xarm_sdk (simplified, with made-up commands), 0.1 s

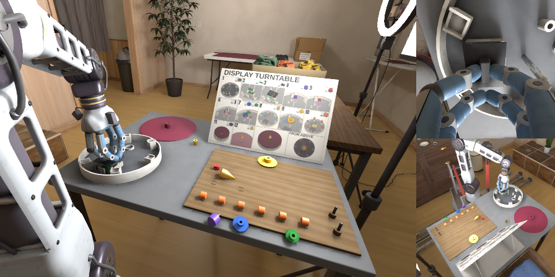R 527 201 821, 4 -13 -99, 97 25 0, 7, tips 18 -11 146, 18 11 147, -18 6 145, -18 -5 146. Base. Camera 246 -306 1168, 75 47 -48, 55 -83 5
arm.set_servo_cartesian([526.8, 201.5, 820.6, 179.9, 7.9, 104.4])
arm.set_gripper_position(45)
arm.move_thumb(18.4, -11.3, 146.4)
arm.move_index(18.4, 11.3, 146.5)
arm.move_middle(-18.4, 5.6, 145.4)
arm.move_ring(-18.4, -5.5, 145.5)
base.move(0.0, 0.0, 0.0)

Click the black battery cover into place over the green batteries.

arm.set_servo_cartesian([526.8, 202.6, 819.4, 180.0, 7.5, 104.5])
arm.set_gripper_position(0)
arm.move_thumb(18.4, 0.0, 141.7)
arm.move_index(18.4, -5.8, 138.8)
arm.move_middle(-18.4, -8.1, 138.7)
arm.move_ring(-18.4, 8.3, 138.8)
base.move(0.1, -0.2, 0.0)
